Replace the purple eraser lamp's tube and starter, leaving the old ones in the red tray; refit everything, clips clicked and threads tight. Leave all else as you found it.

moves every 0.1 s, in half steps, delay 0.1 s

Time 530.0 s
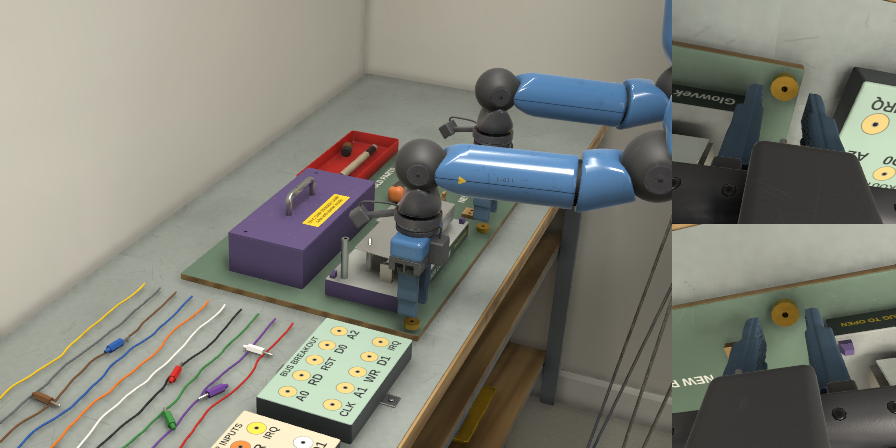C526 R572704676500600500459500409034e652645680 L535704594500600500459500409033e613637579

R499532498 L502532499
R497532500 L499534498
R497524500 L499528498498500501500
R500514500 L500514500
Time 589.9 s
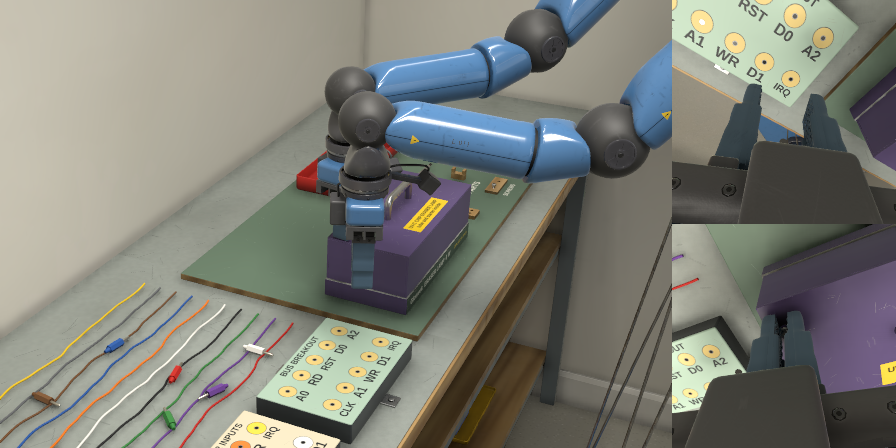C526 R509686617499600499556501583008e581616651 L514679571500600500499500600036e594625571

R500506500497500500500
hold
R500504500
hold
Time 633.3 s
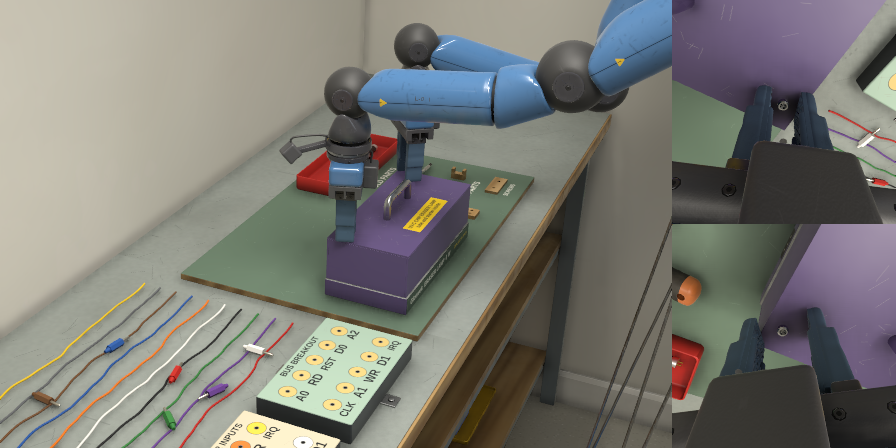C526 R537686677500600500525500403045e615642679 L509686617500600500493500400028e584611593

hold
L501500502
hold
hold
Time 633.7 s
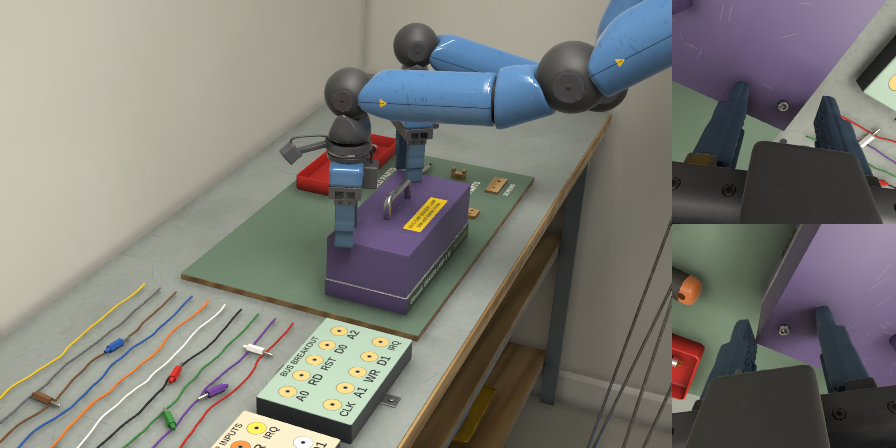C526 R536686677500600500525500403050e615642679 L509686617500600500493500400055e584611593

hold
R500488500 L500488500
R500472500 L500470500
R501466502500482500500 L502450506506478498500
R502470506500452500500 L508436512513446491500
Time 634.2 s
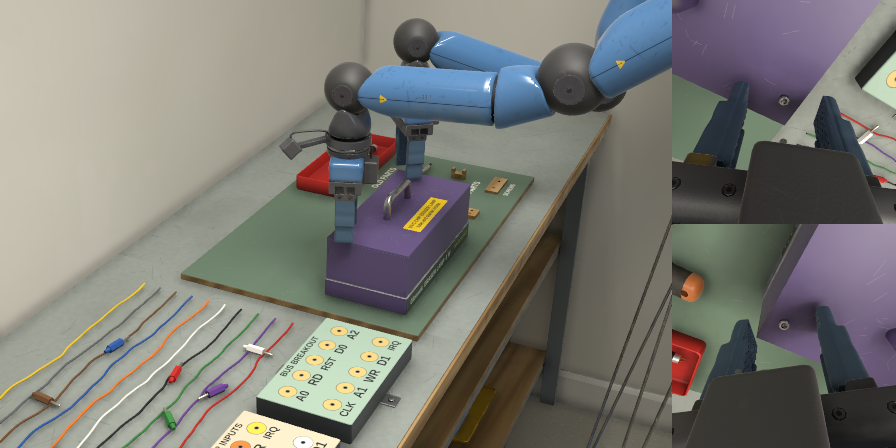C526 R536683677500600500525500403050e615642679 L509683617500600500493500400055e585612593

R503484516500426500500 L513432524517426483500
R504500529500410500500 L517434541518418479500
R504512539500400500500 L522440555517416477500
R506518543500396500500 L527446567515416474500
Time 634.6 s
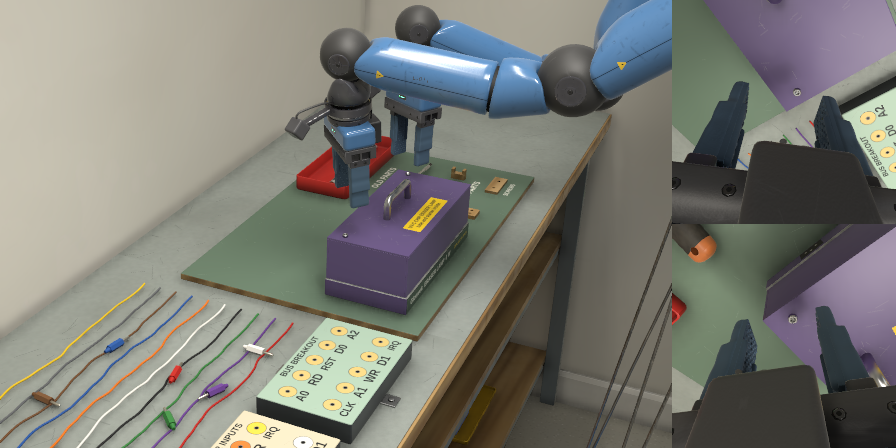C526 R537680681500600500569500428050e614642680 L511668622507599514543509410055e584612592

R507520544500396500500 L532448573514416467500
R507518544500396500500 L532448573512416463500
R506518543500396500500 L531448572510418460500
R506518543500396500500 L531448572509420458500
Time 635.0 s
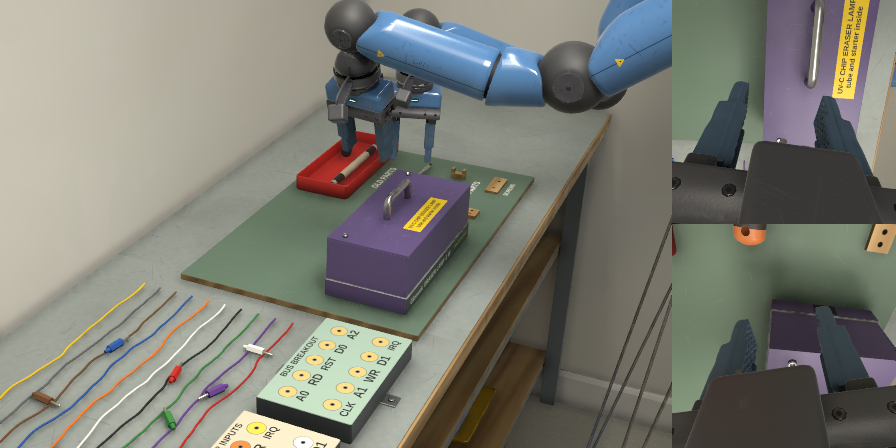C526 R538684690500600499600500499050e616642682 L518656638515594531590500456055e584611594

R506518543501396502500 L529446573506422455500
R506518543501396502500 L531446572505426448500
R506518543502398499500 L529446570504428446500
R506518543502398499500 L529448570501430443500
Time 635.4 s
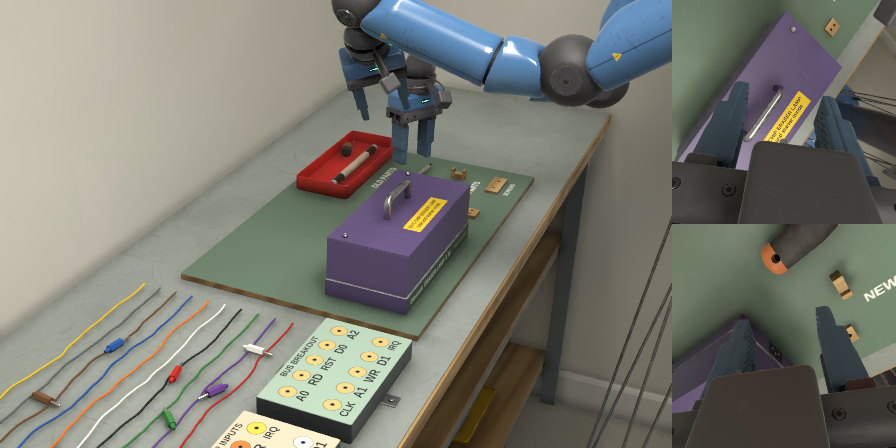C526 R539688700500600499570501571050e617642684 L525645654523585548594468512055e584610598

R506518543500396500500 L526454560501440449500
R506518543500396500500 L518466545500456460500
R506518540501396502500 L511480528500476476500
R504516541501396502500 L504492510501490492500
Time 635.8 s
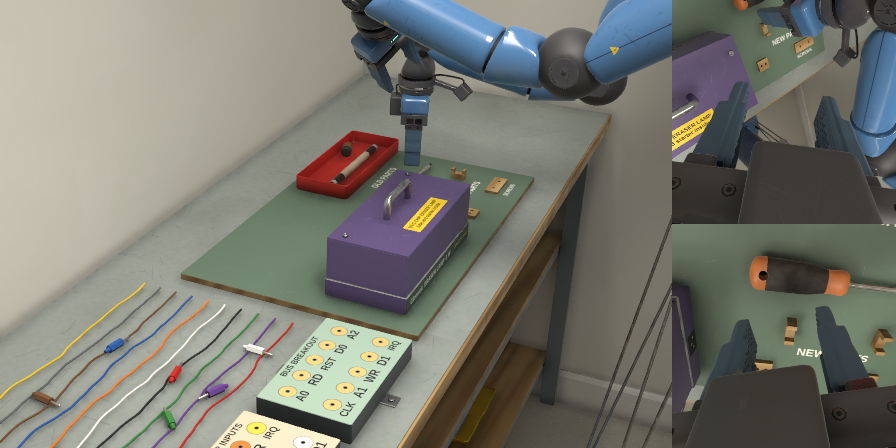C526 R540692710501600500499500600050e616642687 L530635667529575559562438548055e585609601

R506518543500396500500
R506516543500398500500 L500500497
R505514536500412500500
R504512526500434500500
